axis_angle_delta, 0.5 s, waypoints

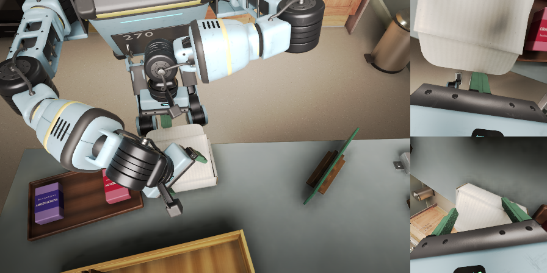R 606 9 872, -20 40 -89, 39 -80 -45, 100. L 456 -17 856, 18 -9 -98, -6 -99 8, 0. Base. Camera 870 4 1467, -51 10 -85, 22 98 -1

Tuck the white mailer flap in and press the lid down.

right position: 0.0 0.1 -1.4; rotation: -0.07 0.88 -0.47 0.2; gripper: 10.0
left position: -0.4 0.0 0.1; rotation: 0.04 1.00 0.01 8.4
base: 0.0 0.0 0.0
